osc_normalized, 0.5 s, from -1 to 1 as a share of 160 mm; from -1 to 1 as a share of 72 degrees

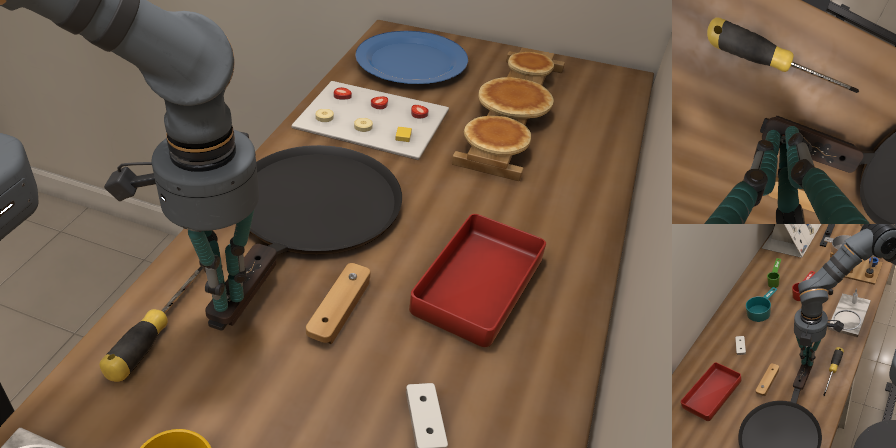R 420 157 63, 1 1 -100, -91 42 -1, 10. Camera 758 -301 647, -30 70 -65, 91 40 1

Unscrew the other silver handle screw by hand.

[0.000, 0.000, 0.002, -0.009, -0.002, 0.820, 0.90]
